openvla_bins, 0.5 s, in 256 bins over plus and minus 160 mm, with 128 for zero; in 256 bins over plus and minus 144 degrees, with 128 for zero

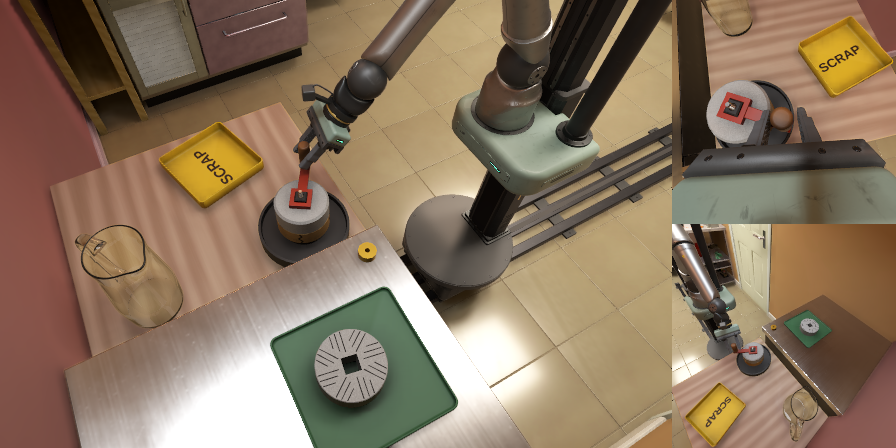R -73 -149 1016, -60 58 55, -31 -80 51, 37. Base. Camera 944, 0 -54 -84

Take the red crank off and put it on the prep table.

128 121 117 128 128 128 0 128 128 128
